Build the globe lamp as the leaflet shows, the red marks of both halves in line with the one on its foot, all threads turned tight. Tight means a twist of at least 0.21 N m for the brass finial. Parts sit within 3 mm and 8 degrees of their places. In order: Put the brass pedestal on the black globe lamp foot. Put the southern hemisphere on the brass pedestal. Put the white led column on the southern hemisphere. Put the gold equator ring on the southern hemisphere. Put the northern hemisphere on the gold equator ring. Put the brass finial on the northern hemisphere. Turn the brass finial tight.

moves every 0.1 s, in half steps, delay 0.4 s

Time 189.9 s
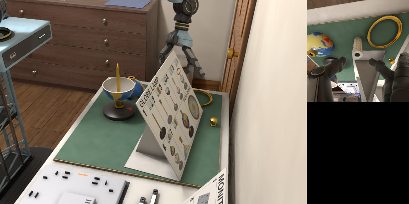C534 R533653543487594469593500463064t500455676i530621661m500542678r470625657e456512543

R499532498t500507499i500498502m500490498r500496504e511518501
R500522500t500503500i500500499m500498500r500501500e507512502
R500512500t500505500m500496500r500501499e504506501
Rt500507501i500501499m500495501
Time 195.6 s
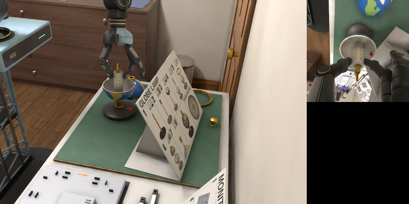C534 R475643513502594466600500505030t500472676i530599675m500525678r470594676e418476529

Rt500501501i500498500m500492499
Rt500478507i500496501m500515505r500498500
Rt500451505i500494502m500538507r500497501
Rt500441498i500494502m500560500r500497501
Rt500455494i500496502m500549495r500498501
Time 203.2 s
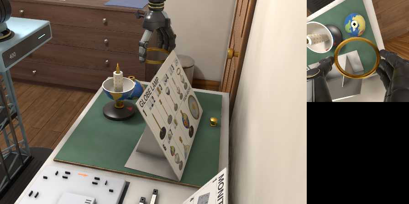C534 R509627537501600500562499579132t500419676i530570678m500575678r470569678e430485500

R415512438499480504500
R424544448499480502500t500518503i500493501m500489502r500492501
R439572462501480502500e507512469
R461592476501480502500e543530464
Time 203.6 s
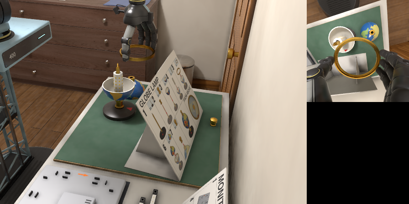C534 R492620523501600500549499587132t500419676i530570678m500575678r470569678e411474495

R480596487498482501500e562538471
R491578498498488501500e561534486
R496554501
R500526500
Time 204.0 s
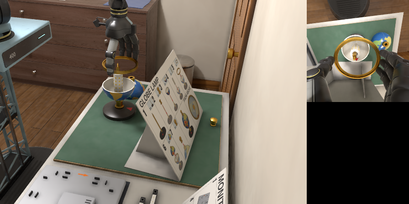C534 R477631513500600501535499594133t500419676i530570678m500575678r470569678e404473490

hold
hold
R500498500
hold
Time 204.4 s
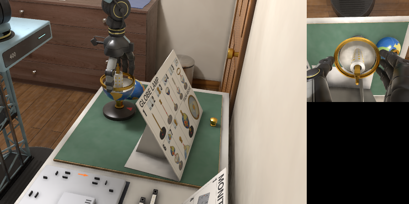C534 R475646512499600500528500596133t500419676i530570678m500575678r470569678e416480486

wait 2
R502502499502500499500
R502506501
R502508501502500499500
R502508501
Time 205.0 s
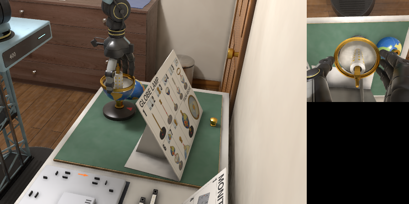C534 R475647512500600500528500596133t500419676i530570678m500575678r470569678e417480486

R500508500
R499508498
hold
R500502500
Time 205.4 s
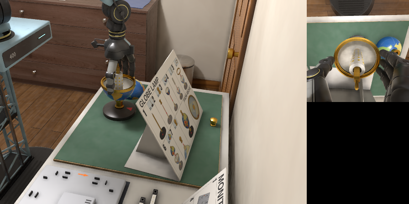C534 R475648512500600501528499596133t500419676i530570678m500575678r470569678e418481486

hold
R500500500
hold
hold
hold
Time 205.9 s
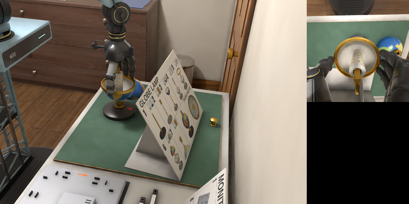C534 R476650512500600501528499596133t500419676i530570678m500575678r470569678e420482485

Rt500515503i500497501m500490502r500496501
Rt500507503i500507499m500496502r500506500
Rt500497503i500534492m500501502r500534493
Rt500489500i500540488m500511501r500541488
Rt500488499i500541482m500508501r500538485
Rt500492499i500525485m500510499r500522487
Rm500505499r500514489
Rt500499500i500506495m500504499r500506495
Rr500505496
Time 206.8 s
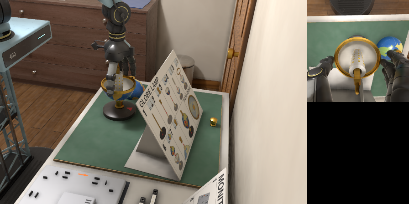C534 R476650512500600501528499596141t500416678i530599673m500580679r470598674e420482485

R500492500r500505496
R500476500r500504496
R501452504500496500500t500503500m500497500
R507430508500488500500t500507500m500493500
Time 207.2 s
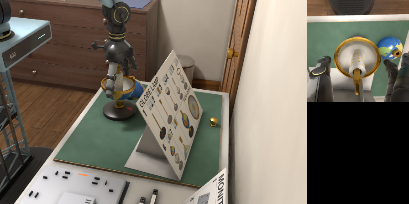C534 R476650512500600501528499596152t500407676i530623658m500590678r470619662e420482485

R515420521502482499500t500509500m500490500
R524420539502478499500t500510499m500490500
R532432559502476499500t500509499m500490500
R539448576501476502500t500508499m500490499
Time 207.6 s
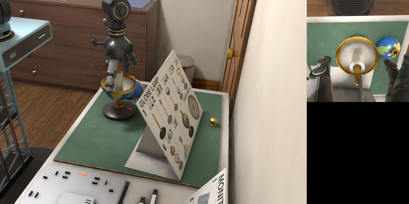C534 R476644513500600501527499596152t500408676i530625657m500590678r470622660e415479486

R538474587501476502500t500507499m500490499
R536504592502476501500t500507500m500490500
R526532588502476499500t500507500m500489500
R520554580502476499500t500507500m500489500
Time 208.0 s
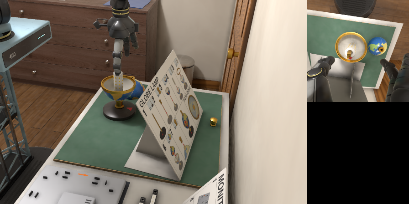C534 R480628520501600502512498599133t500420676i530625657m500577679r470621661e407474488

R509572566502476499500t500508500m500488500
R500586550502476499500t500509500m500489500e576550509
R494590535502482499500t500509500m500488500e569550513
R488590522t500509500m500488500e560544520
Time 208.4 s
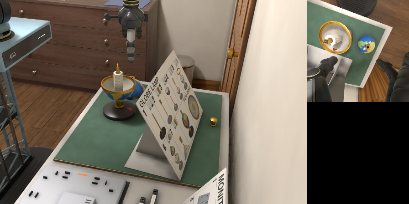C534 R487628539500600502494498600112t500428676i530625657m500564678r470621661e417478492

R488578514501498498500t500509500m500495500
R489558505t500509500m500495500
R492534500t500509500m500497500
R494514500t500509500
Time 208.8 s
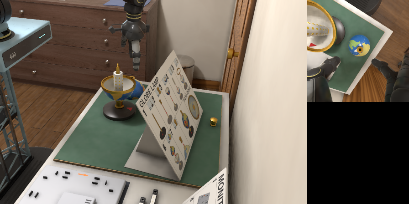C534 R488645551498600503478497598089t500437676i530625657m500550678r470621661e433489495

Rt500510500
Rt500502499i500499501m500494499r500503497
Rt500501500i500499500m500499500r500504496
Rt500502500i500499500
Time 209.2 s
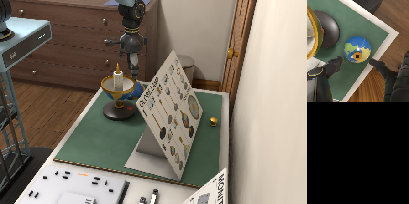C534 R486658553499600504477496597072t500447676i530625657m500542678r470621661e441495499

Rt500503500m500498500r500504496
Rt500508499i500497503m500490498r500502499
Rt500502500i500501499m500501500r500505496
Rt500501500
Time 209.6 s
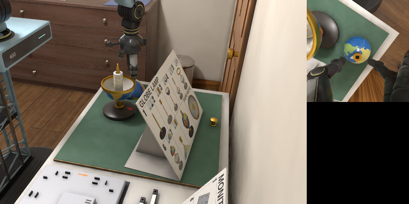C534 R485658553499600504477496597062t500453676i530624658m500538678r470620661e441495499

Ri500502498
R500508500t500503500m500496500
R500522500498498501500t500505500m500496500
R500532500m500495500
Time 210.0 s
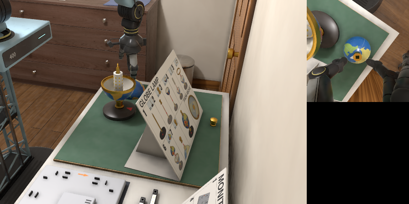C534 R485658553499600504477496597053t500458675i530622659m500534677r470621660e441495499

R500534500500500500500t500505500m500496500
R499526498t500507500m500494500
R500514500t500509500m500492500
R500504500t500511500m500490500
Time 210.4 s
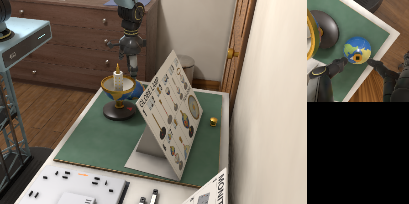C534 R485661552499600503477497597054t500459676i530624657m500536678r470624657e443496500

R500502500t500512500m500489500
Rt500502499i500500501m500497499
Rt500507498i500497503m500488496r500497503
Rt500514495i500493506m500478491r500493506
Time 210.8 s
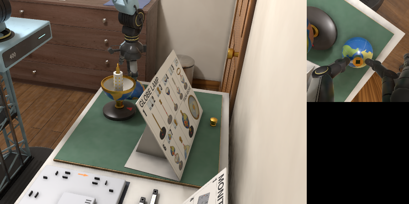C534 R486666552499600503477497597040t500466676i530625657m500530678r470624657e446499502

Rt500518494i500493506m500473489r500493506
R499500498i500492506r500492506
Rt500518493i500492506m500473489r500492506
R499498498i500492506r500492506
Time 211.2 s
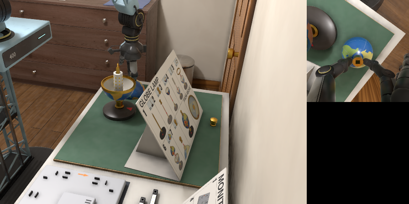C534 R486666553499600503477497597028t500473676i530624657m500524677r470624658e446500502

R499480498i500492505r500492505
R500456500500504500500i500492505r500492505
R501426502500512500500i500492505
R501404502500518500500i500492505r500493504
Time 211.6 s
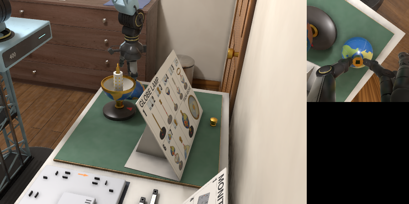C534 R486666553499600503477497597025t500474675i530615665m500523677r470614665e446500502

R501392496500522500500i500492504
R498388488500524500500
R498388480501524502500e416444484
R496388472501524502500i500497501r500498501e414448484
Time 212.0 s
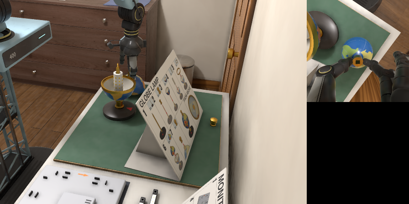C534 R486658552499600503481497598025t500474675i530605671m500522677r470605671e441494500

R492394461501524502500e409450490
R488398452500524500500e406452499
R484406440500524500500e403456504
R480418427501522502500e407462509
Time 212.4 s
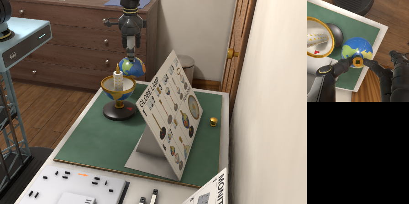C534 R485634550500600503497497600025t500474675i530597675m500522677r470600674e423481498

R476442413501518502500
R473470404499512502500
R474512406
R477546415
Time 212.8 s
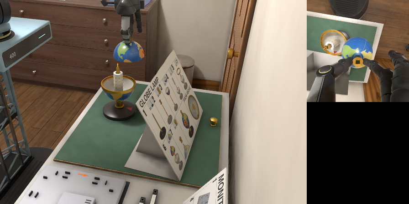C534 R483613540502600503515497599025t500474675i530595676m500522677r470599675e402470497

R482558441
R489552464
R493544485
R499536496
